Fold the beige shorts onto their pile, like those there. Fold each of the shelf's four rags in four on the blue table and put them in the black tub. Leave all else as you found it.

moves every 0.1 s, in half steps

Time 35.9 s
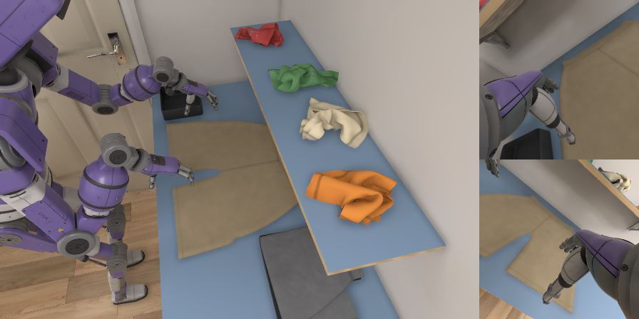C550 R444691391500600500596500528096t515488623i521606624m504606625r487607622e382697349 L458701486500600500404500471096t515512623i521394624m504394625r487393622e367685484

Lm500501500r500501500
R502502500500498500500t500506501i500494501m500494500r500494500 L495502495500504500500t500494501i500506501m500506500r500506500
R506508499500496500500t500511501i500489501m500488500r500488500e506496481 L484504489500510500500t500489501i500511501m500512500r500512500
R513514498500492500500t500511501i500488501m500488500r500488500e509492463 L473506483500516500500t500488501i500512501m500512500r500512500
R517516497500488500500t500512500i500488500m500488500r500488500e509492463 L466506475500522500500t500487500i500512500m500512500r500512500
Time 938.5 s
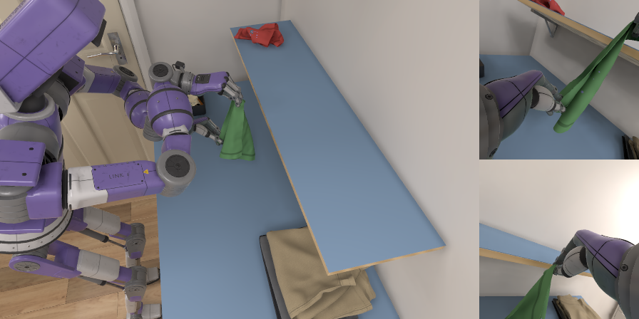C550 R497643432569572503571433478000t514538625i520549625m504547625r487547621e458647364 L480691435578553467461500408000t516456626i523445627m503451627r487453622e389667487

hold
hold
R500500492500500502500 L497496506504504503500
R499502484499496504500 L495492513505508505500
R498504477499492506500e514500470 L494488519507512507500e491464529
R499504471498490510500 L492486523510516510500e487454534
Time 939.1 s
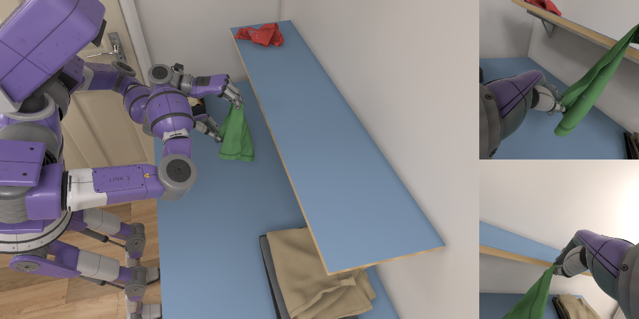C550 R497644429567574505573435481000t514538625i520549625m504547625r487547621e459648360 L479690437574557465456502410000t516456626i523445627m503451627r487453622e387663491

R498504467498490510500 L489482524512518510500
R496506465498488512500 L489480526512520510500
R496508465498488512500 L492480523512520512500
R497508463498488512500 L492478521512520512500
R497510463498488512500 L493478517512520512500
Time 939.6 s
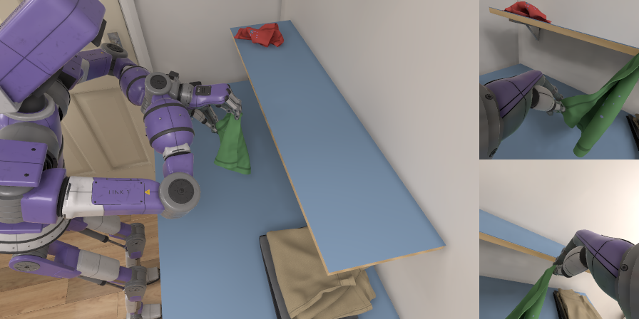C550 R495646419558581511581443490000t514538625i520549625m504547625r487547621e462650348 L476685443561568460440506420000t516456626i523445627m503451627r487453622e382650499

R496508465498488510500 L495478515512520512500
R496510465498488512500e505506454 L496476511512520512500
R496510465498488512500e503504454 L497476506512520510500
R496510465496490509500e500506455 L498478502515520509500
R496510467496490509500 L498478500519516510500
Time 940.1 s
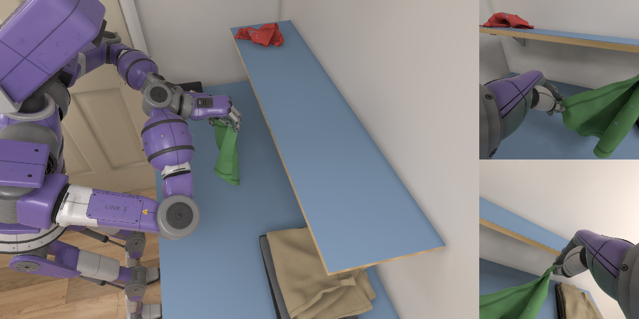C550 R494649410548586515587451501000t514538625i520549625m504547626r487547621e462653336 L474679446545579459425508434000t516456625i523445627m503451627r487453622e380641502

R496512467494490511500 L497476495521516508500
R496512465490490510500 L499474494519516506500
R496512467488490510500 L499474496519516506500
R496514469490492510500 L499474494521516508500
R496516469490492510500 L500474492521516508500
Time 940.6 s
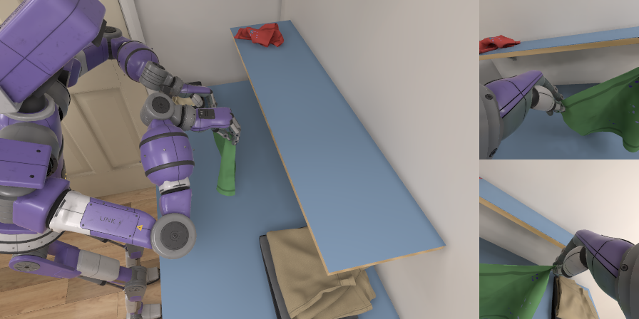C550 R492653401539592511591460513000t514538625i520549625m504547626r487547621e461654326 L473673445534589469416514448000t516456625i523445627m503451627r487453622e384637503

R496516467490490510500 L500474490519516506500
R494516466490490510500 L498472487519516506500
R494516466490492508500e495494462 L499472486519514508500e529482495
R496516469490492508500 L501472486519514508500
R495514473490492508500 L503476484517514505500
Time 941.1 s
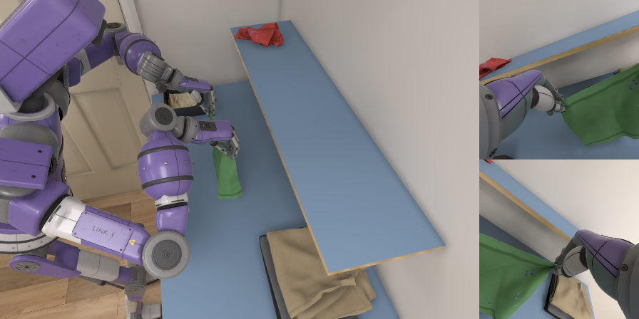C550 R490657391530595506592470524000t513538625i520549625m504547626r487547621e460653316 L473666442525595482408517464000t516456625i523445627m503451627r487453622e391633501

R496512479493494507500 L503482486513510505500
R499508486495496505500 L502486490509506504500
R500506490 L501492494506504501500
L500496500
hold
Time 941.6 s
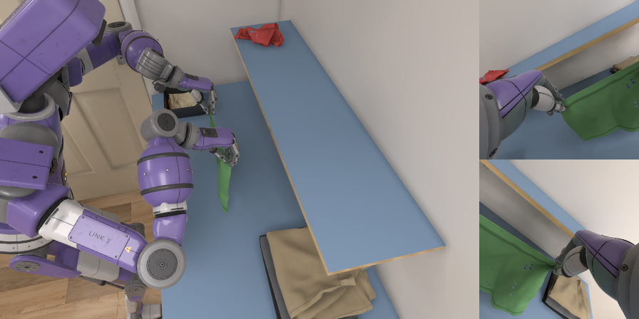C550 R490659388526597503592474529000t513539625i520549625m504547626r487547621e458653312 L473662440522597489406518471000t516456625i523445627m503451627r487453622e396632500

hold
hold
hold
hold
hold
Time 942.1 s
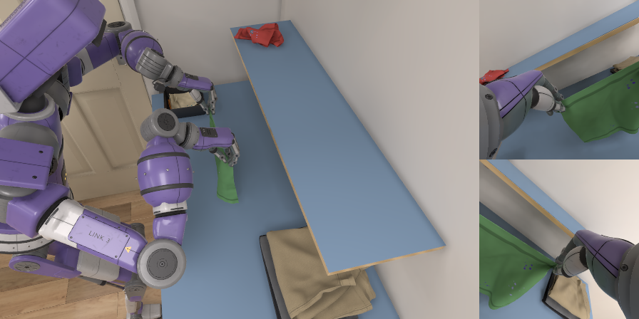C550 R490659388526597502592474529000t513539625i520549625m504547626r487547621e459653312 L473662440522597488406518471000t516456625i523445627m503451627r487453622e396632500

hold
hold
hold
hold
L500500500
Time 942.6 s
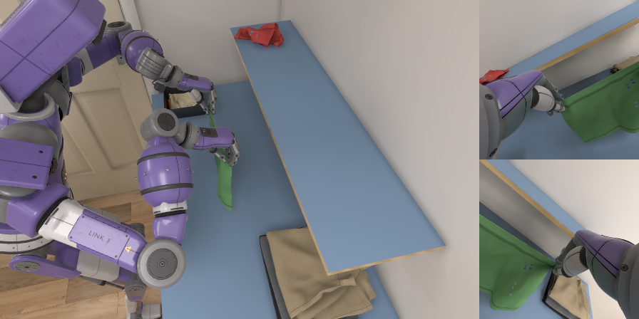C550 R490659388526597503592474529000t513539625i520549625m504547626r487547621e459653312 L473662440522597488406518471000t516456625i523445627m503451627r487453622e396632500

hold
hold
hold
hold
hold
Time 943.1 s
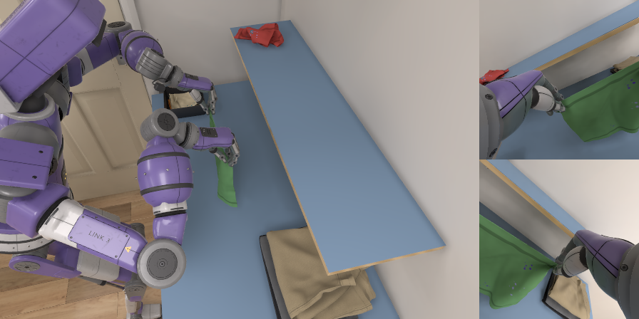C550 R490659388526597503592474529000t513539625i520549625m504547626r487547621e459653312 L473662440522597488406518471000t516456625i523445627m503451627r487453622e396632500

hold
hold
hold
hold
hold
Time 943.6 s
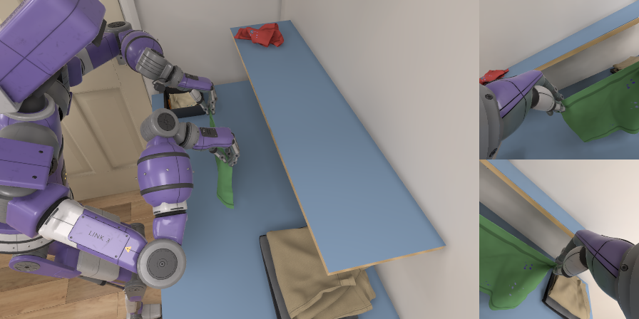C550 R490659388526597503592474529000t513539625i520549625m504547626r487547621e459653312 L473662440522597488406518471000t516456625i523445627m503451627r487453622e396632500

hold
hold
hold
hold
hold
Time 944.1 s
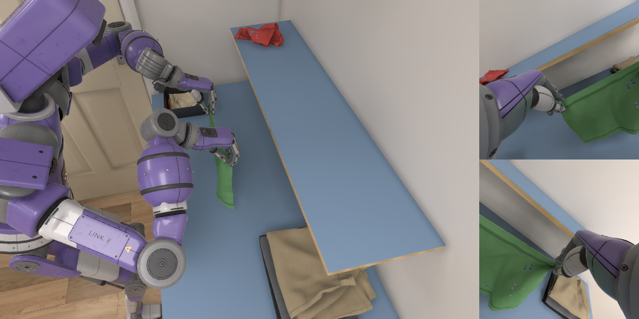C550 R490659388526597503592474529000t513539625i520549625m504547626r487547621e459653312 L473662440522597488406518471000t516456625i523445627m503451627r487453622e396632500

hold
hold
hold
hold
hold
